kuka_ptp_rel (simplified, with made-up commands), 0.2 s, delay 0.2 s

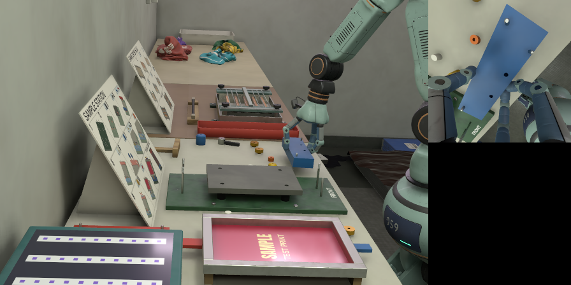R joints 54 3 137 29 29 122, 204 -263 53, 16 -5 -99, -93 34 -17, 42, tips 0 -52 146, 7 16 140, -6 16 141. Torso joints 208. Base. Camera 1067 1098 561, -37 -88 -30, -93 37 5

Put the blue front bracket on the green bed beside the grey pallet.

PTP_REL {A1 0.10, A2 -0.63, A3 -0.23, A4 -0.40, A5 0.81, A6 0.43}
GRIP(26.9)
